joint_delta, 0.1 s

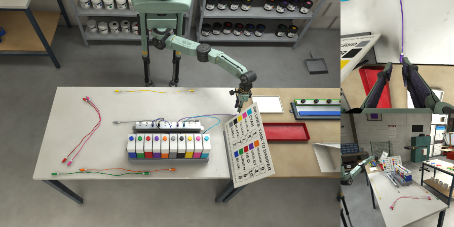R joints -57 104 88 24 -100 -93 -54, 776 489 102, 21 1 -98, -97 9 -21, 24. Torso joints 610. Base. Camera 1596 -20 1434, -51 4 -86, 3 100 3

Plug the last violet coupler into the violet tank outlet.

R490495498519501505496500 B500500500
